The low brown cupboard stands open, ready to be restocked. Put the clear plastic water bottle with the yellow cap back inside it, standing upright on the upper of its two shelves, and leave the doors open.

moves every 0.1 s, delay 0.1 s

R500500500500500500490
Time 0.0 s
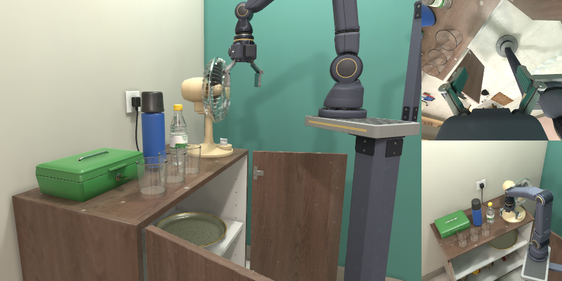C510 R527503490500600500593500536096e589409471

R498501501500499501500
R495504502501496503500
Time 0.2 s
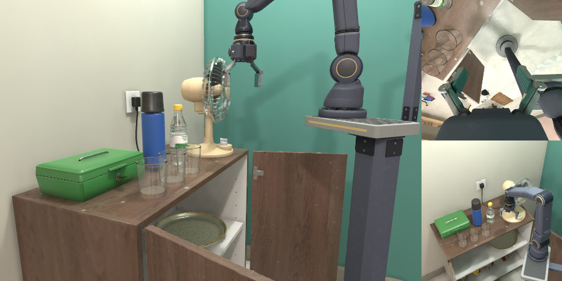C510 R526503490500600500593500536096e589409471

R492507503502493505500
R488510505503490507500
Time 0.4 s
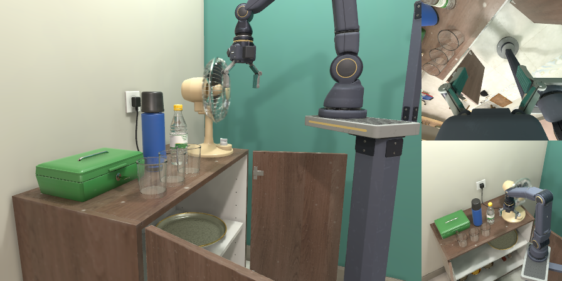C510 R525504491497600501592502540096e589410471

R484514507504486509500
R479516508506484511500
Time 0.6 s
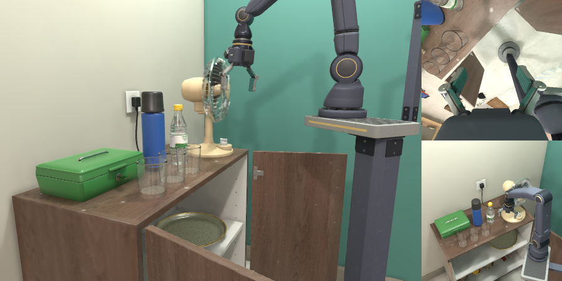C510 R522507492491600503587506548096e588410471

R476518509508482512500
R473520510510481513500
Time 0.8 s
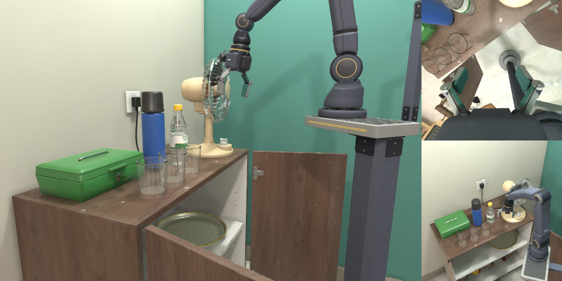C510 R517511494482598506580511560090e585410472

R471521511511482513500
R470521511512482514500
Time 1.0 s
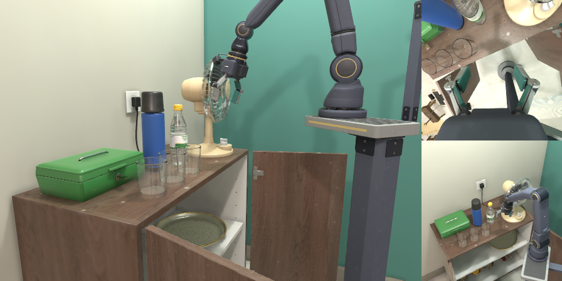C510 R511515497471595510569513571086e581411474

R470521510512482514500
R470521509512483514500
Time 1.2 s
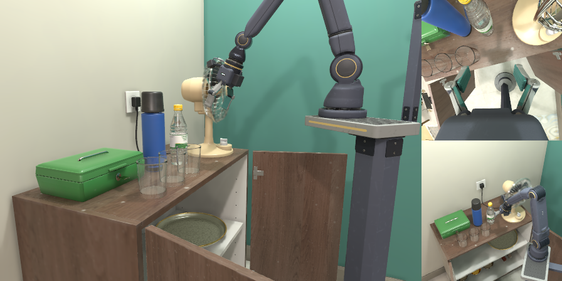C510 R504520499460591514557512581086e576412476

R472520508511485513500
R475517508509488511500
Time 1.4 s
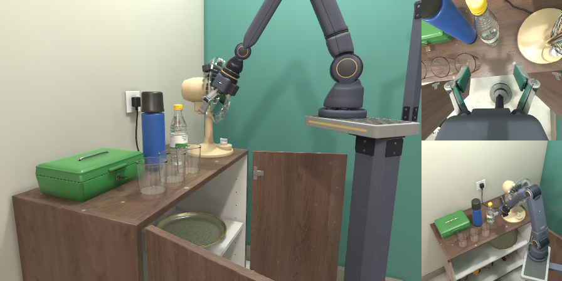C510 R498525501450585516545510589086e569415478

R479514508507491509500
R484511507505494507500
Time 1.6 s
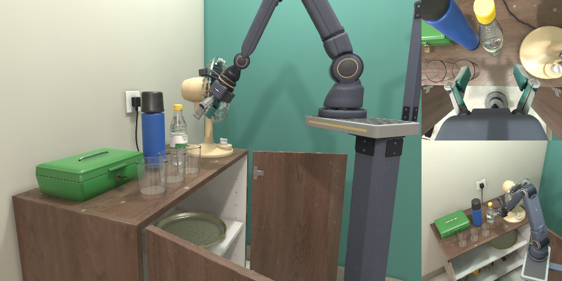C510 R492529503442580516537508593086e562418479

R491506504503497504500
R497502502502499502500
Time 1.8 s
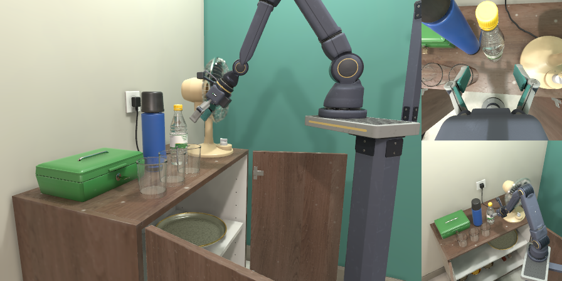C510 R489531504438577517533506594086e558421480

hold
hold
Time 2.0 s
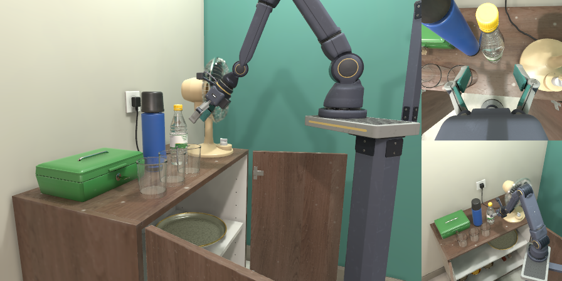C510 R489531504437576517532505595086e556422480

R499501500
R496503502500499502500
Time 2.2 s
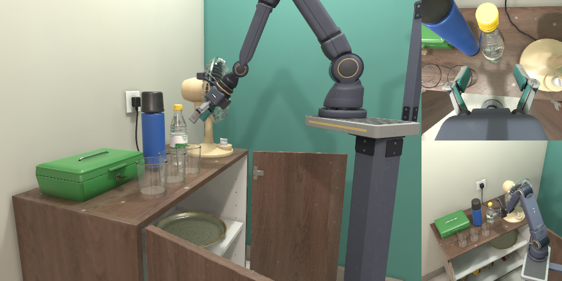C510 R489531504437576517532505595086e556422480

R492505504502498504500
R487508507503496506500
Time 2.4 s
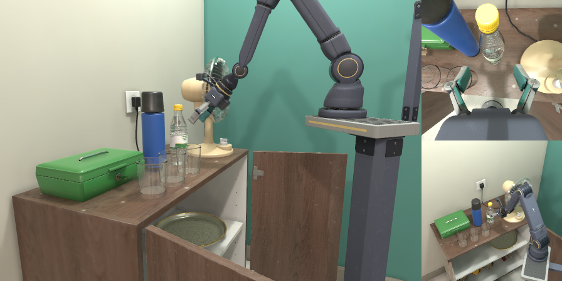C510 R488532505435574517531506595086e555422481

R483512508504495507500
R479517508505495508500
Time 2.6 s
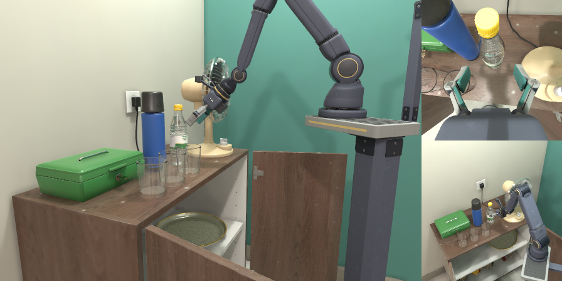C510 R484534507431570517528504596086e552425482

R476521508505494508500
R476516507504494507500
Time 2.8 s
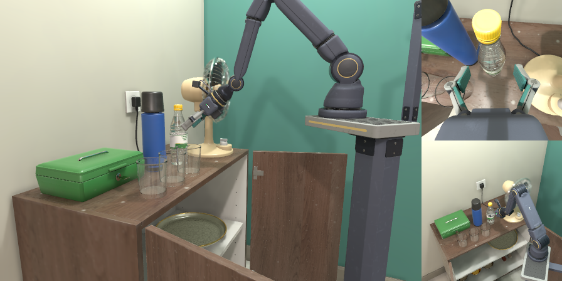C510 R479538508426565516523502597086e546430484

R478509506503495507482
R483505504502496505500
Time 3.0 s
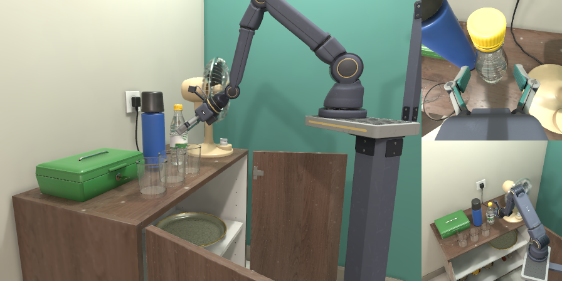C510 R474541510422561515519501598086e541436487

R488503502501497503500
R493501501
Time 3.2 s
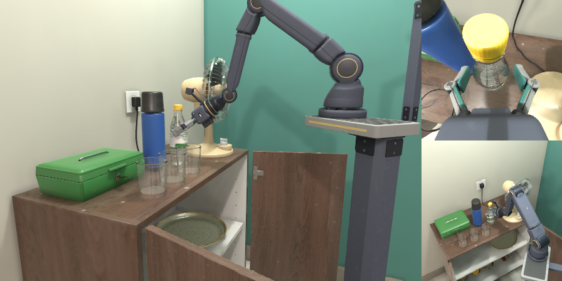C510 R470542511420558513516500599086e539439489

hold
hold
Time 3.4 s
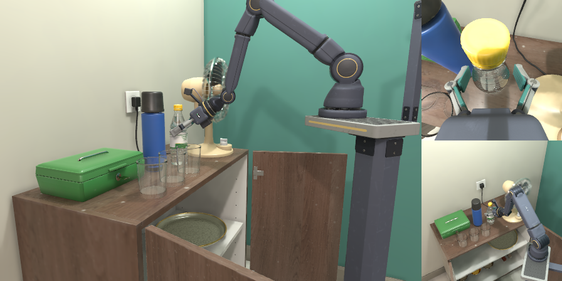C510 R469542511419557513515500599083e538440489

R501500500500500500478
hold
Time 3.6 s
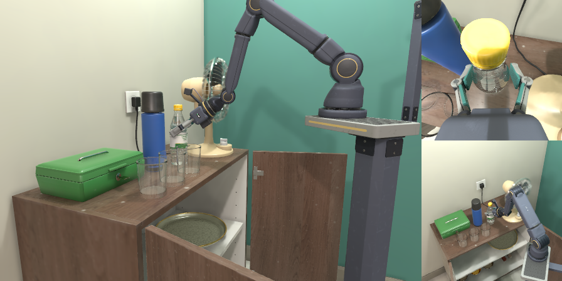C510 R469543511419557513515500599068e538440489

hold
hold
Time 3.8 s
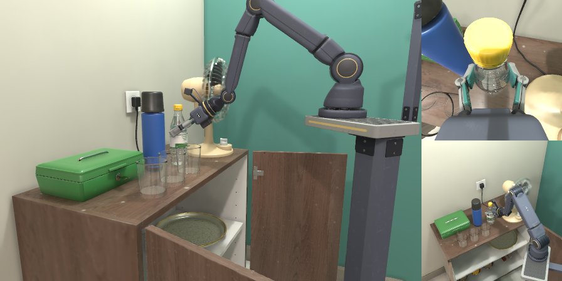C510 R469542511419557512515500599062e538440489

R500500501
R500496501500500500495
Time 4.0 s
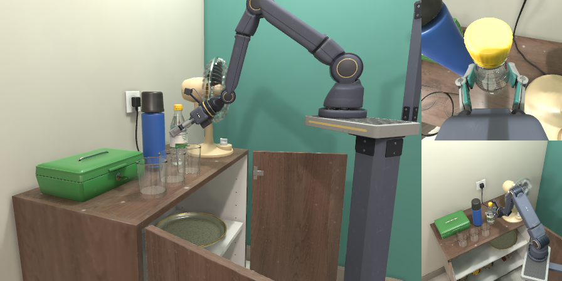C510 R469542511419557512515500599061e538440489

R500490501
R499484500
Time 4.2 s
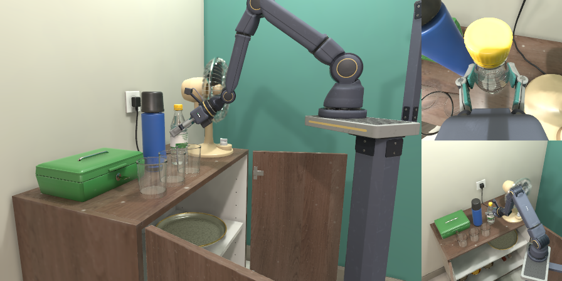C510 R470542511419558512515500599061e539440490

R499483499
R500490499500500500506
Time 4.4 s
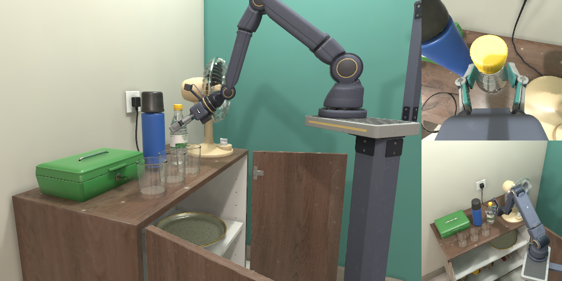C510 R469538511419557512515500599062e541437489

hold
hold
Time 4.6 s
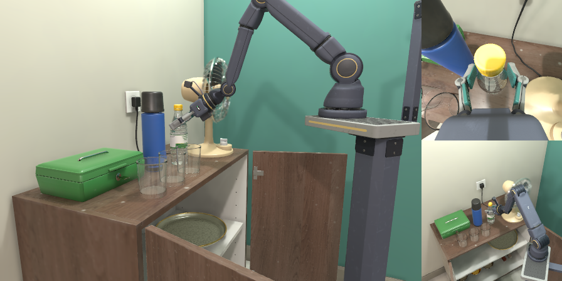C510 R469536511419557512515500599063e542436489

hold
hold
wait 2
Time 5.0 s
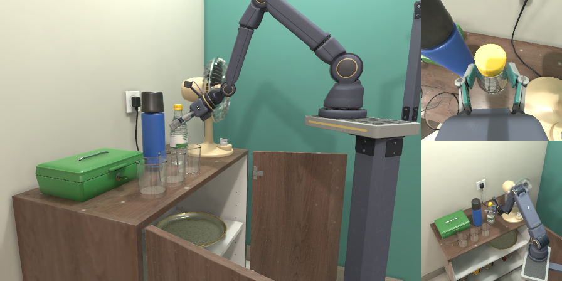C510 R469536511419557513515500599063e542436489

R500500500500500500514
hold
